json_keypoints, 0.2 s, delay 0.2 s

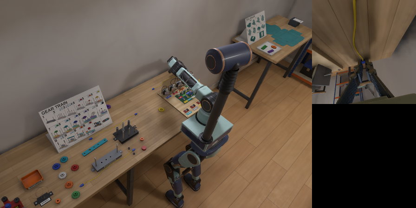R 651 -444 23, 7 -70 -71, 100 10 1, 11. Base. Camera -488 1027 1384, 49 -51 -71, -65 -76 9
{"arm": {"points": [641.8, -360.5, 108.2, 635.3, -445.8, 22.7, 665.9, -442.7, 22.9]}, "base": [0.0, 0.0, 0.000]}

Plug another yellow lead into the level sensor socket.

{"arm": {"points": [640.9, -350.7, 124.7, 640.2, -435.0, 38.8, 660.1, -432.9, 38.9]}, "base": [-0.1, 0.1, 0.000]}
